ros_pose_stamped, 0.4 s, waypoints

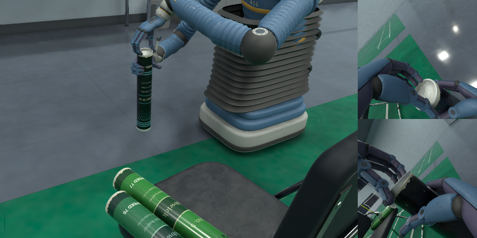R 688 -7 498, 17 98 7, 98 -17 -5, 62, tips 12 6 145, 22 86 141, 7 81 142, -9 86 138. L 700 -33 567, 4 -6 -100, -100 -5 -4, 64, tips 15 0 143, 23 -79 142, 6 -81 142, -10 -78 138. Camera 1385 1251 1080, -49 -71 -50, -84 53 7
right_pose: {position: {x: 0.6878, y: -0.0069, z: 0.4979}, orientation: {x: -0.534, y: -0.426, z: -0.547, w: 0.484}}
right_gripper: {position: 0.0619}
right_thumb: {thumb_x: 0.0120, thumb_y: 0.0064, thumb_z: 0.1448}
right_index: {index_x: 0.0219, index_y: 0.0859, index_z: 0.1408}
right_middle: {middle_x: 0.0071, middle_y: 0.0807, middle_z: 0.1417}
right_ring: {ring_x: -0.0091, ring_y: 0.0858, ring_z: 0.1377}
left_pose: {position: {x: 0.6997, y: -0.0331, z: 0.5670}, orientation: {x: 0.724, y: -0.689, z: 0.037, w: 0.007}}
left_gripper: {position: 0.0643}
left_thumb: {thumb_x: 0.0152, thumb_y: -0.0003, thumb_z: 0.1431}
left_index: {index_x: 0.0231, index_y: -0.0787, index_z: 0.1416}
left_middle: {middle_x: 0.0058, middle_y: -0.0807, middle_z: 0.1418}
left_ring: {ring_x: -0.0104, ring_y: -0.0782, ring_z: 0.1378}

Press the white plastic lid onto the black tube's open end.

right_pose: {position: {x: 0.6864, y: -0.0067, z: 0.5012}, orientation: {x: -0.531, y: -0.429, z: -0.551, w: 0.479}}
right_gripper: {position: 0.0465}
right_thumb: {thumb_x: 0.0120, thumb_y: 0.0174, thumb_z: 0.1458}
right_index: {index_x: 0.0219, index_y: 0.0724, index_z: 0.1396}
right_middle: {middle_x: 0.0065, middle_y: 0.0781, middle_z: 0.1414}
right_ring: {ring_x: -0.0089, ring_y: 0.0841, ring_z: 0.1375}
left_pose: {position: {x: 0.6988, y: -0.0328, z: 0.5683}, orientation: {x: 0.724, y: -0.689, z: 0.038, w: 0.005}}
left_gripper: {position: 0.0657}
left_thumb: {thumb_x: 0.0152, thumb_y: 0.0013, thumb_z: 0.1428}
left_index: {index_x: 0.0230, index_y: -0.0797, index_z: 0.1413}
left_middle: {middle_x: 0.0056, middle_y: -0.0817, middle_z: 0.1415}
left_ring: {ring_x: -0.0104, ring_y: -0.0789, ring_z: 0.1377}
